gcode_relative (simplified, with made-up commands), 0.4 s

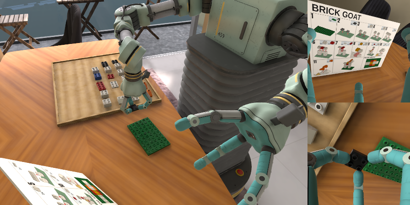R 483 -43 788, 0 0 -100, 1 100 0, 33, tips 0 -24 132, 22 12 132, -22 12 133. L 539 399 1048, 92 -2 -39, 31 -57 76, 142, tips 0 82 147, 71 -41 147, -71 -41 147. Base. Camera 718 524 1345, -38 -66 -65, -88 47 4

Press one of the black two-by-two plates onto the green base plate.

T1 G91 G1 X-4.9 Y92.9 Z-4.2 A-0.4 B-0.2 C2.8 S18.3
